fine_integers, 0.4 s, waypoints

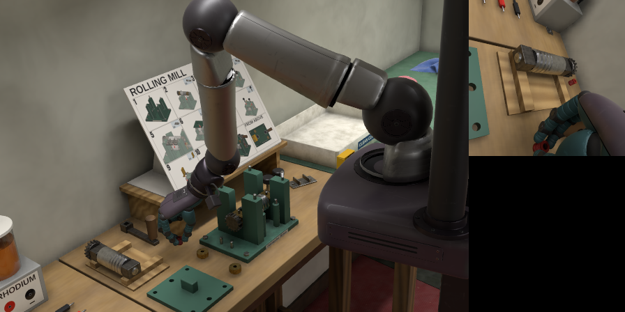R 550 12 48, 11 -16 -98, 83 56 0, 6, tips 15 36 124, 24 56 126, 6 58 125, -10 41 60, -21 40 54. Camera -195 950 798, 48 -77 -42, -86 -50 -6
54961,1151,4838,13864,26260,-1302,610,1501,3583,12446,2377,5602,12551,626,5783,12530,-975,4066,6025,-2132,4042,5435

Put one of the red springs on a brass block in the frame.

50680,-2263,11737,19714,22491,-1876,0,1546,4164,12292,2305,5308,12457,611,5567,12427,-985,4087,6013,-2098,4039,5420
